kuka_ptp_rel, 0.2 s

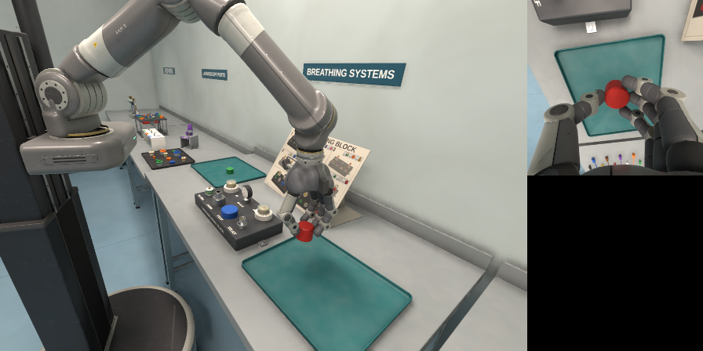R joints 19 48 -16 86 5 53 -67, 612 -311 130, 5 0 -100, 98 18 4, 37, tips 0 -28 175, 30 19 176, 0 33 179, -30 19 176. Torso joints 849. Base. Camera 355 -786 487, 26 88 -39, 96 -27 4

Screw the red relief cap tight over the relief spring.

PTP_REL {A1 2.15, A2 -4.51, A3 4.91, A4 6.65, A5 -3.57, A6 -3.11, A7 -13.67}
GRIP(22.2)
